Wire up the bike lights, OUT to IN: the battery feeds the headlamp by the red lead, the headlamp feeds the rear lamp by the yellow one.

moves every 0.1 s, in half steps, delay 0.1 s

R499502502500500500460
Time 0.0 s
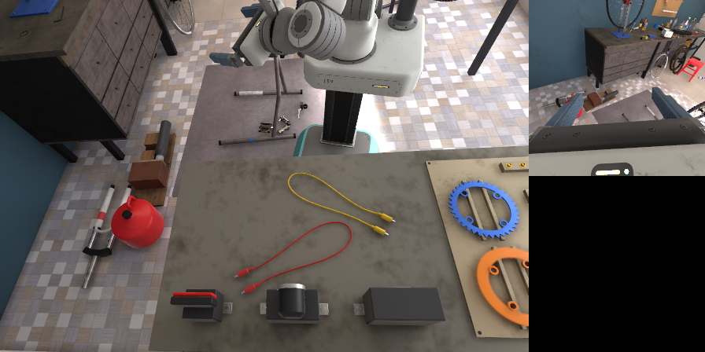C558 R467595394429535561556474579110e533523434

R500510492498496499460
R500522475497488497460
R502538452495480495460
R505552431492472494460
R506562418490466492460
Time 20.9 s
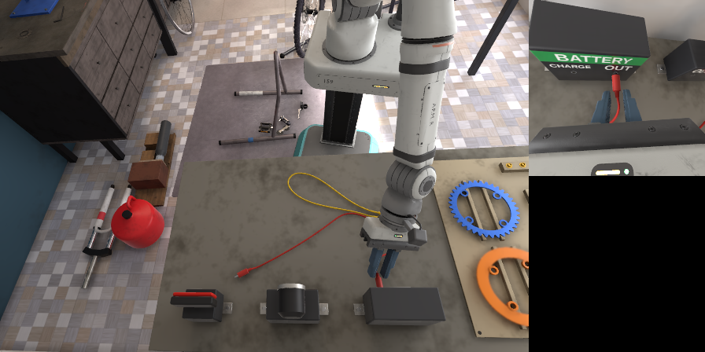C558 R538680290477576439404472502019e548558381

R498508507480494503500
R498508507483494504500
R498504507484494504500
R499502504
hold
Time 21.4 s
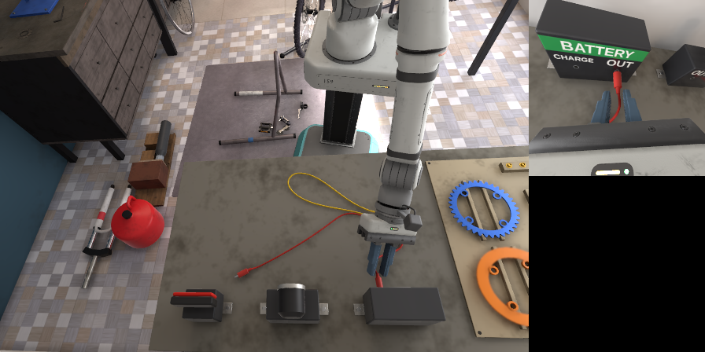C558 R538681291478565427405469501019e548560380

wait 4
R497500503
R496498501
hold
R497500503
hold
hold
hold
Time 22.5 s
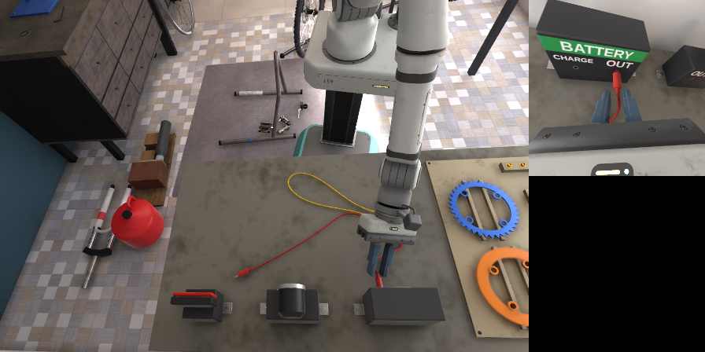C558 R538681290478565427405469501019e548560379

R496500501
R494500501500500498481
hold
hold
hold
hold
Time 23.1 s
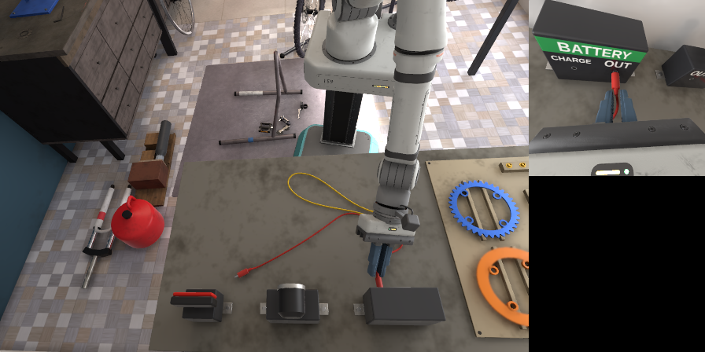C558 R538681290479565427405470501007e547560379

R499500502
R500500500
R499498496
R500496492
R500496485
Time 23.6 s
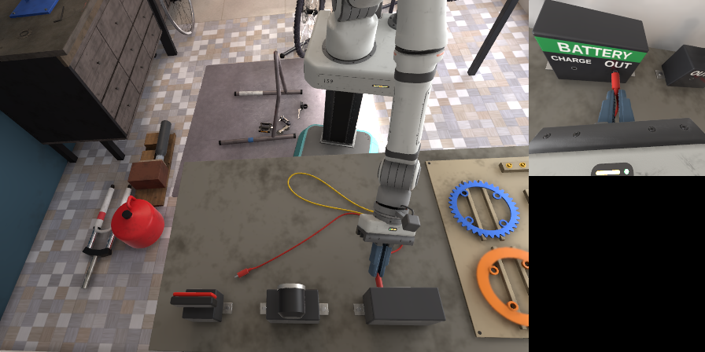C558 R538681290479566428405470501006e547560379

R500496482
R500494477496498501500
R499494471
R496498468
R495500464
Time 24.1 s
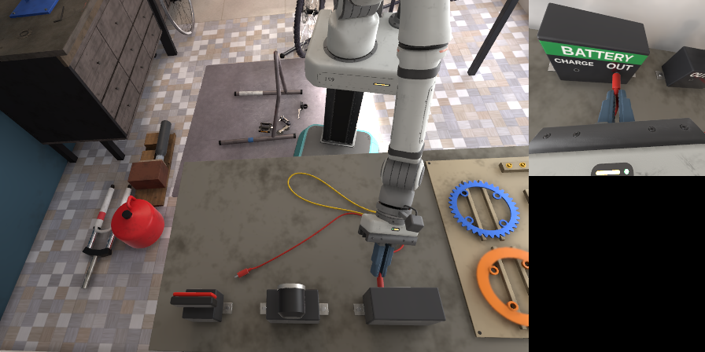C558 R539680290478566428405470501006e547561379

R496500460
R499496461
R500494457
R499506496500500500500
hold
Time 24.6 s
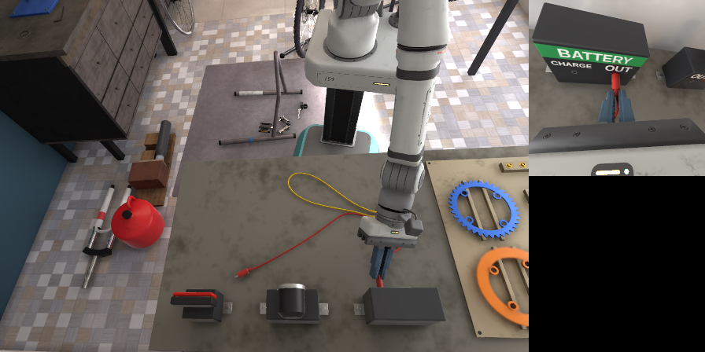C558 R538680289478568430405470501006e547562378

hold
R499502496
hold
hold
R500502498
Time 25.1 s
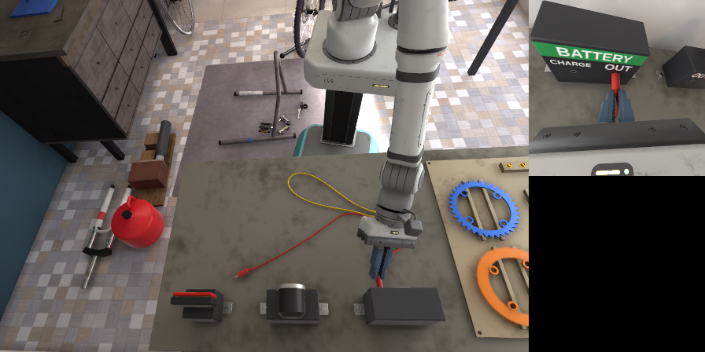C558 R538681289478567430405470501006e547560379

R500502500
hold
hold
R499502504
R500502508
hold
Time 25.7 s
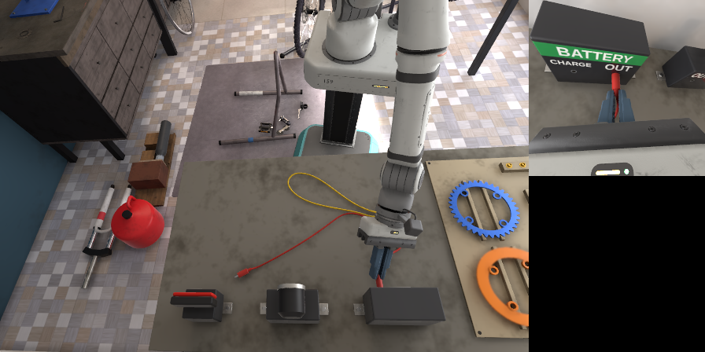C558 R538681289478567429405470501006e547560379

R500502508500500500524
hold
hold
R498502509
R497500505
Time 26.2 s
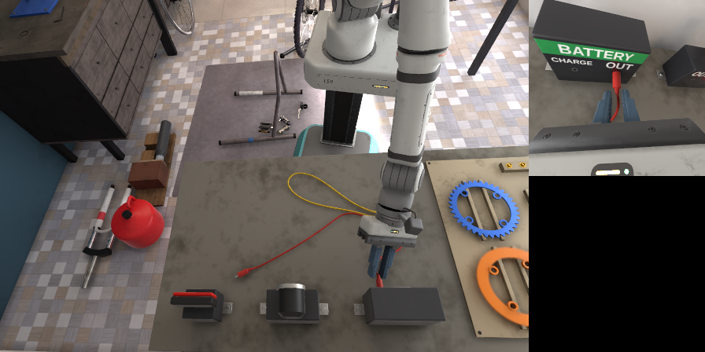C558 R538681290478567429405469501020e548560379

hold
R497498505
R498482517500502498500
R495466530500506498500
R478458534499512496500
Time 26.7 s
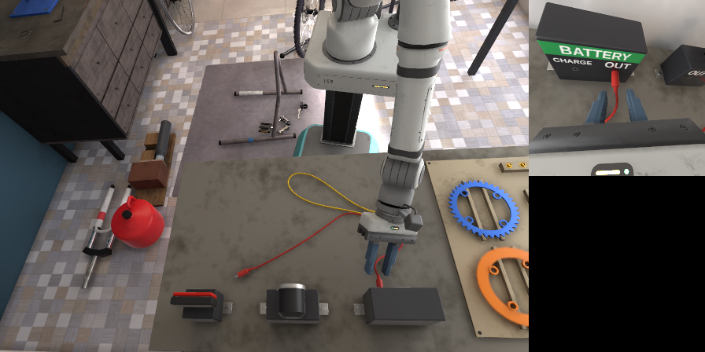C558 R538678292477567429405470502030e548558381

R458460531499522494500
R435472520498530492500
R420486510496534491500
R413492505496538491500
R411492506496538491500
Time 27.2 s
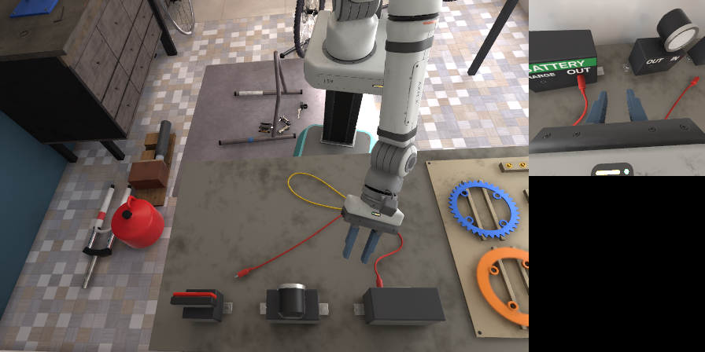C558 R523671297465567435406477526030e544551387

R413492505496538491500
R411494506496538491500
R409498506494538491500
R405504507492536492500
R404508505492536494500
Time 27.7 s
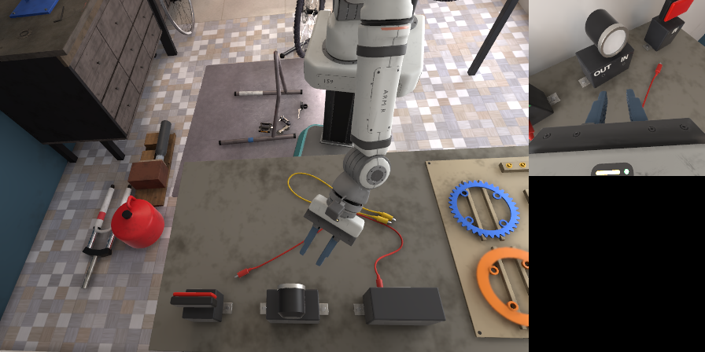C558 R500669297450568447420486558030e535553386

R402512506492538494500
R402516506492538494500
R404516505490536494500
R419524504491534496500
R435534502493532496500
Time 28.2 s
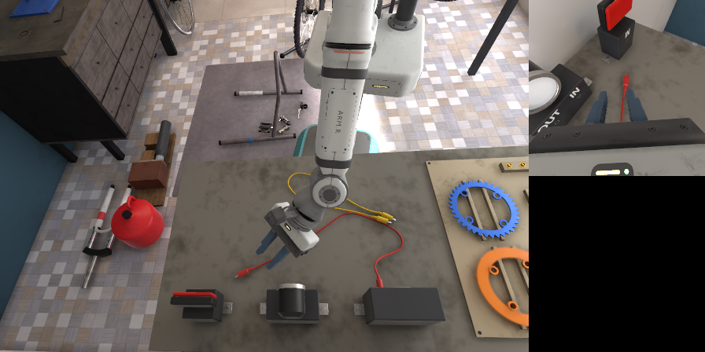C558 R474673298438568461444496583030e525560382

R458540498495524497500
R477536498496516499500
R492522500
R499506502498502500500
hold
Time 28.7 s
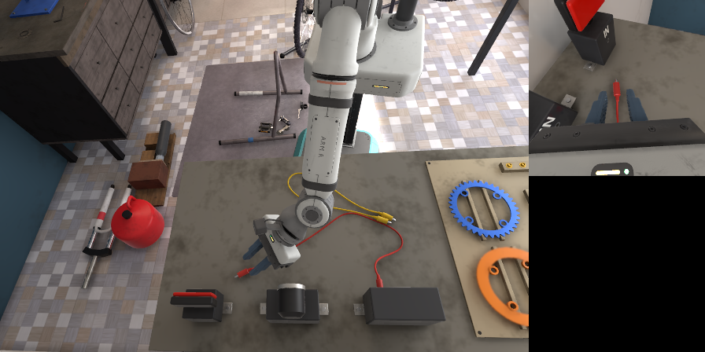C558 R467680297433568469458500591030e520569376

hold
R484514496500498500496
R470524489
R470528489502498500500
R482524492
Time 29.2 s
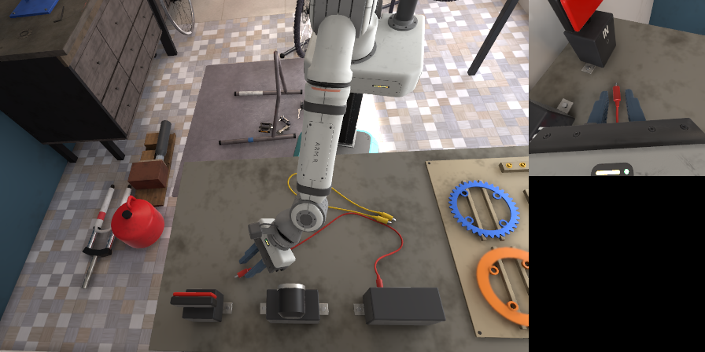C558 R463683295434568469457500590026e519572375

R491518498
R497512503
R499508504
R499506502
R499506502
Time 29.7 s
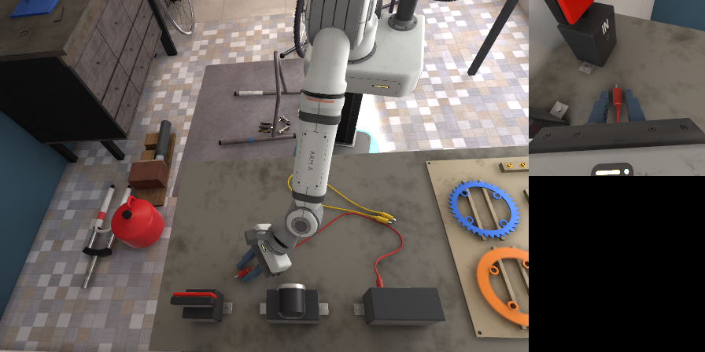C558 R461687294434568469457499590026e517576374

hold
hold
R499506502500500498474
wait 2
R499506502
hold
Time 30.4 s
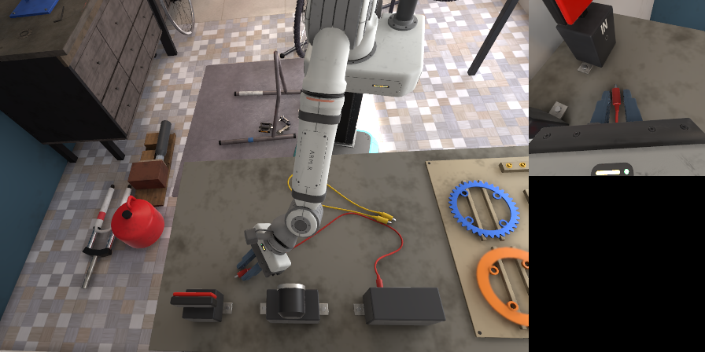C558 R461687295434568469457500590016e517576374

hold
hold
hold
R505486511501496498500
R511468520505492495500
R518454524508484492500
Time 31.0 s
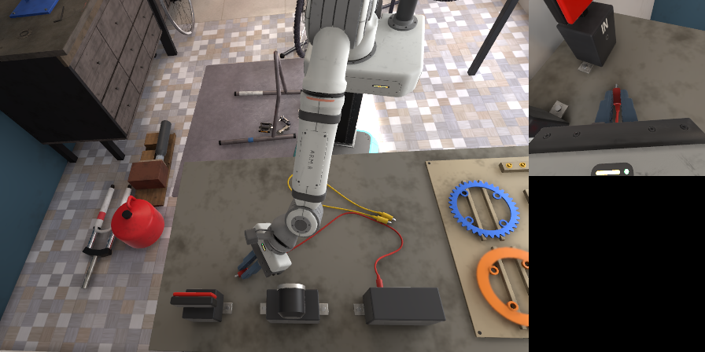C558 R462686295435569469456499590012e517575374

R524456523510474489500
R526466514509468487500
R524478506509466487500
R522484505507464488500
R522486505503464489500
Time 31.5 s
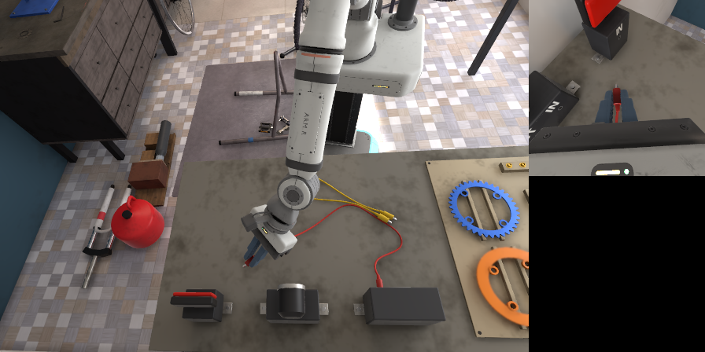C558 R468676299450577461436498577012e517561383

R522488505501464487500
R524494506500462490500
R524498504496462491500
R526504504494462491500
R525506502492462494500
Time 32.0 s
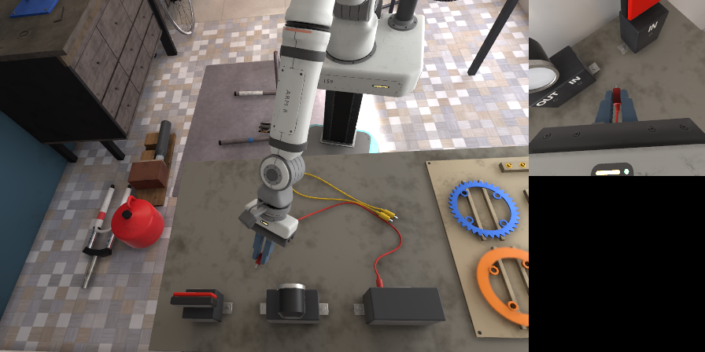C558 R475673298474581448414504551012e513556389

R525508502489464497500
R525512502485464500500
R526514498484464502500
R522516488484468502500
R519518479484474504500
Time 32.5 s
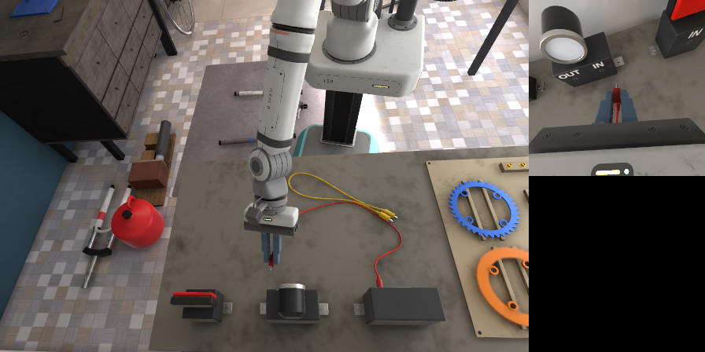C558 R482674297495575434402510518012e509557390

R511518470486482503500
R503516470490490502500
R500508482
R499502496498498500500
hold
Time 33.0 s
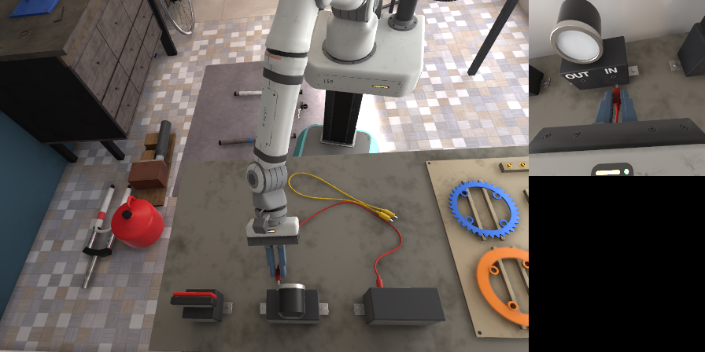C558 R484678290504568427400509503012e506563386

hold
R498502500
R500500498
R503498495
R503498495
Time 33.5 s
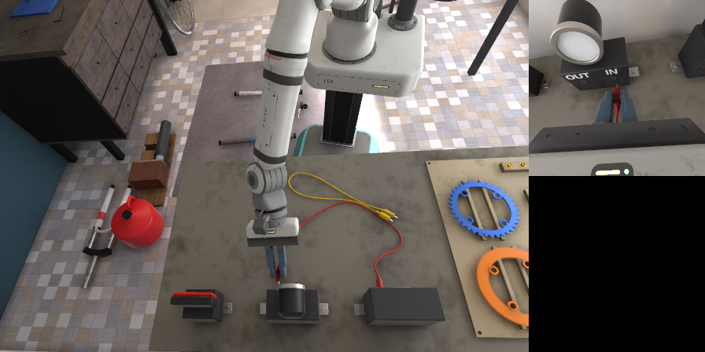C558 R484678290504568427400509502012e506564386

R502500493
R500500494
R498500492
R498500492
R498500492
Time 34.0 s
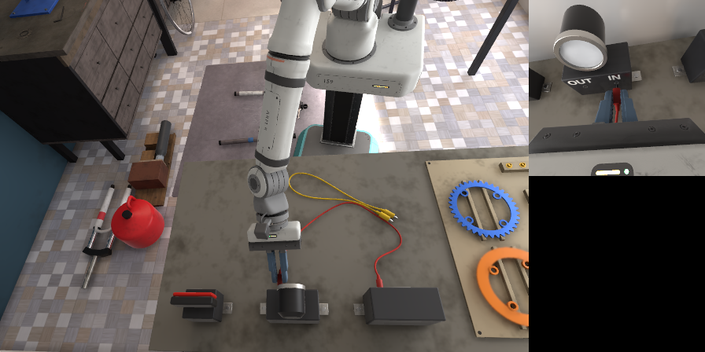C558 R485678287504568427400509502012e507565385

R498500490
R499500488
R499498486
R498498482
R499498478
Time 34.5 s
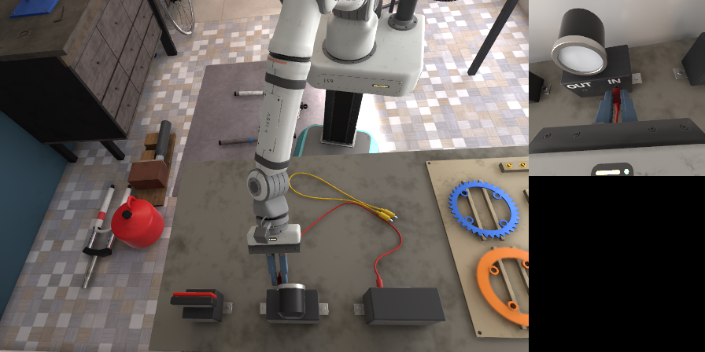C558 R485678286504569428400509503012e507566384

R498498474
R499498471
R498498474494500500500
R499496469
R498496466
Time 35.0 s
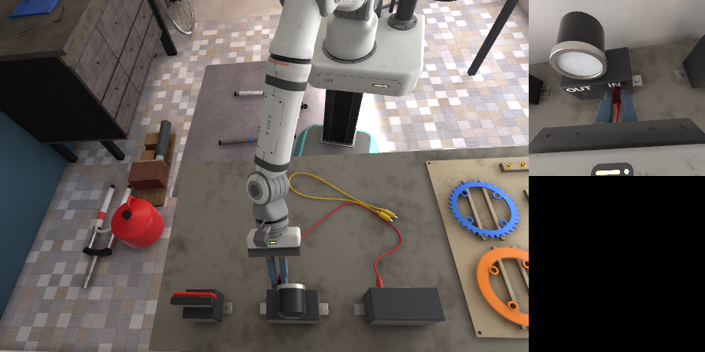C558 R485678285504570428400509503012e507567383

R499496461
R498506499500500500500
hold
hold
hold
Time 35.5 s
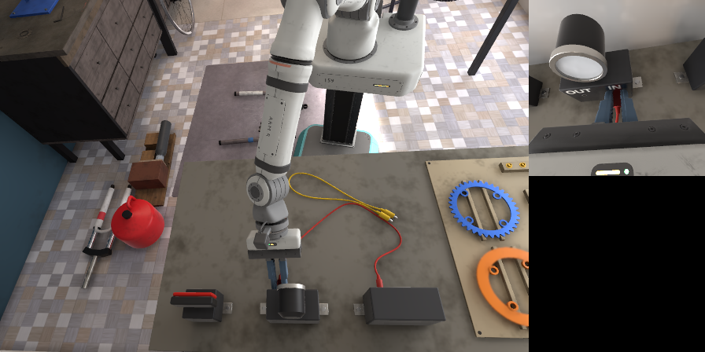C558 R485678284505570428400509502012e507567383

hold
hold
R497506503
R497506505
hold
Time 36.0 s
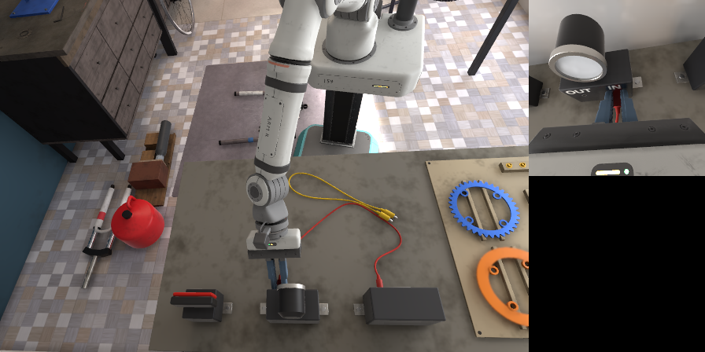C558 R485678284504570428400509502012e507566383

hold
R499500502500500500500
hold
hold
hold
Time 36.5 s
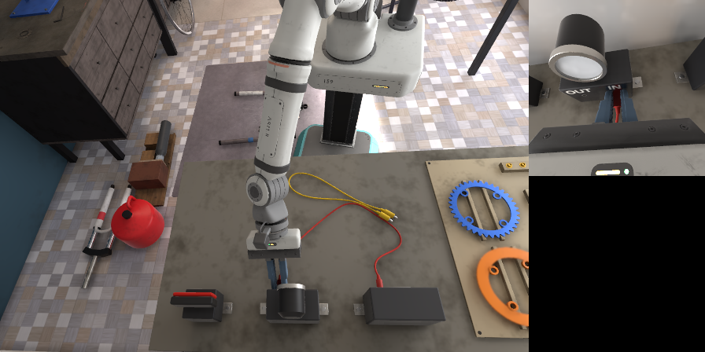C558 R485678284504570428400509502012e507566383

R499502502500500500518
hold
hold
hold
hold
hold
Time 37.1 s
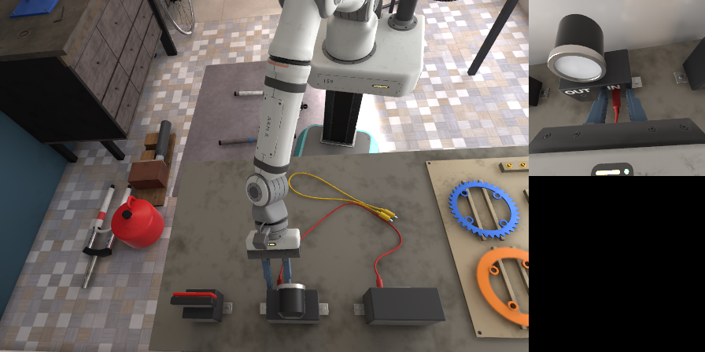C558 R485678284504570429400509502030e507566383

R500496510
R500482525500498500500
R504468542502494500500
R522462556502486501500
R545468565503478503500
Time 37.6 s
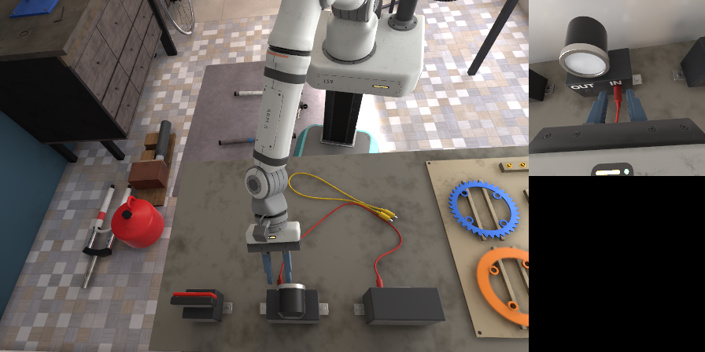C558 R485674288506570429400509500030e507562386

R571480569503470505500
R585492569505466505500
R590498570505466503500
R592500570505466503500
R592502570505466505500
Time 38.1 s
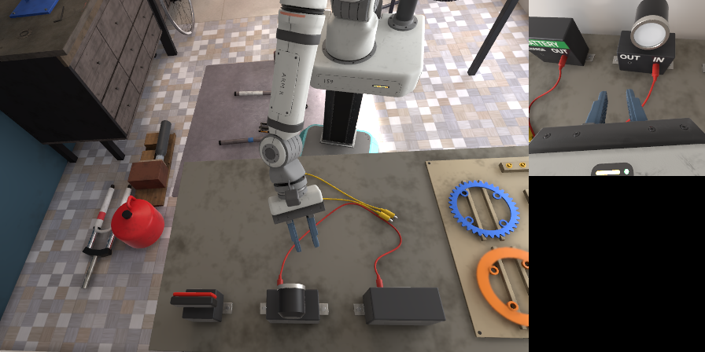C558 R504669305521573435403505475030e513550395

R592508570505466505500
R592514570503468503500
R590516570503468503500
R590516570503468505500
R586520565503470505500
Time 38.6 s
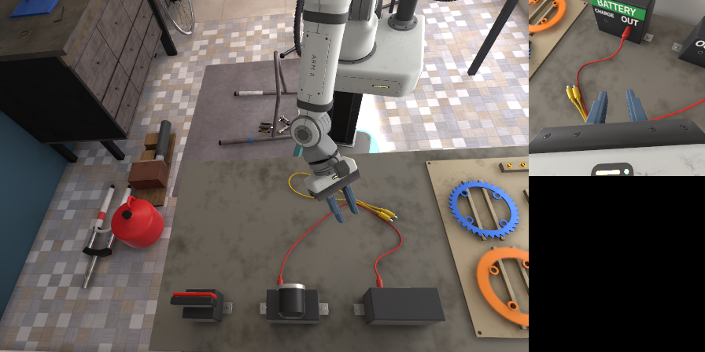C558 R529671323535576446415502448030e521543398

R577532553503470503500
R560540533501474504500
R534542512500480502500
R515534500500486502500
R504520499
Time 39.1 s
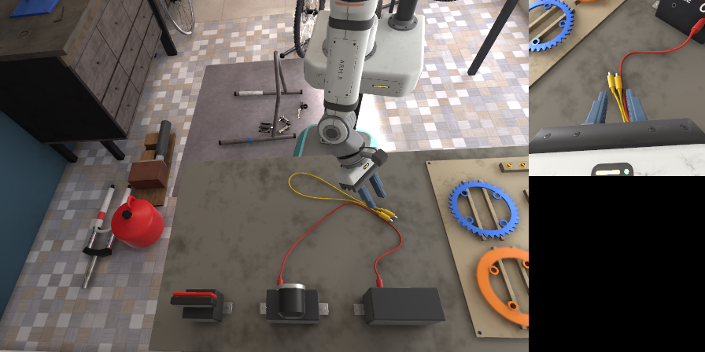C558 R547679334544579457430500428030e528545394

hold
hold
R497500503
hold
hold
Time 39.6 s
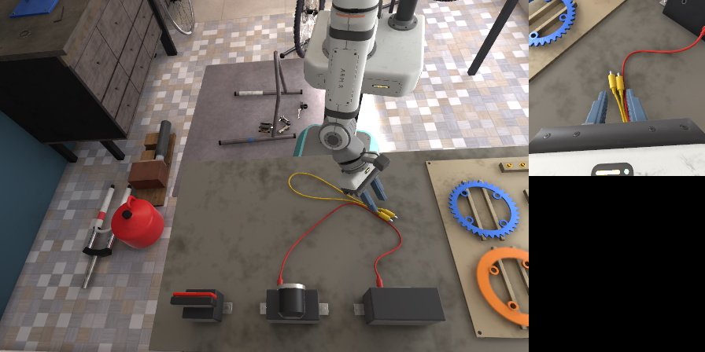C558 R548681333545579459432500426030e528547392

hold
R498502500
hold
hold
hold
R514502497498494500487
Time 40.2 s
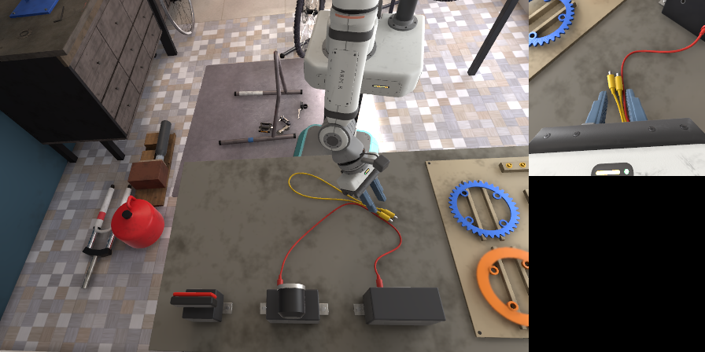C558 R548681333545579459432500426030e527547392

R530504488495488503500
R543506483491486506500
R545506483491486506500
R535506485495490503500
R524508488
